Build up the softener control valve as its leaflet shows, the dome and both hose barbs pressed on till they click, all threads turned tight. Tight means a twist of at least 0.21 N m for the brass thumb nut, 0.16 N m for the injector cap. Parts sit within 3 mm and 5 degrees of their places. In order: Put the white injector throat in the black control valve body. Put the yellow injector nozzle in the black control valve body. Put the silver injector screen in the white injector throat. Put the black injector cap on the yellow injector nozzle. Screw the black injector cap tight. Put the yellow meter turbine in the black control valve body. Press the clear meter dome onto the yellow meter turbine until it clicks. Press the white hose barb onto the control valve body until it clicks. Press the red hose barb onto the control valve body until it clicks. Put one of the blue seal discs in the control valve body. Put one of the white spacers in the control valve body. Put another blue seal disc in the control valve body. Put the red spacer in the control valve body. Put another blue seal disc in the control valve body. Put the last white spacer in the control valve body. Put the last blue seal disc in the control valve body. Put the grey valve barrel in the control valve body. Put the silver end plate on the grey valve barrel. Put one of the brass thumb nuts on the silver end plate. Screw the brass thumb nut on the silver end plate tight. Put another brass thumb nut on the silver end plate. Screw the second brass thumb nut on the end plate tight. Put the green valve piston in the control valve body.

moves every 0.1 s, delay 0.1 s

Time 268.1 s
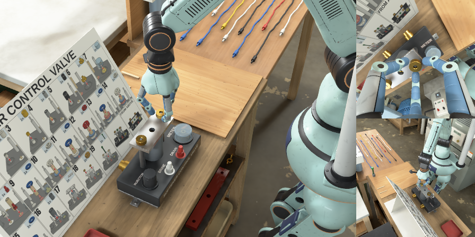C545 R490725482500600500599500489033t500476647i521512647m479512647e558609488

Rt500506500i495497500m505497500
hold
Ri495497500
Rt500501500i495497500m505497500
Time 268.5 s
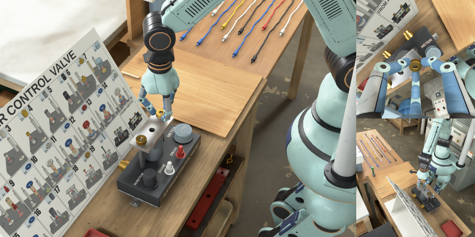C545 R490725482500600500599500488025t500480647i518510647m482510647e558609488

Rt500504498i496498498m504497498
Rt500509496i490494495m510494495
Rt500514494i484491491m516491491
Rt500515493i483490490m517490490
R500500500500504500500
R500500500500522500500i484491491
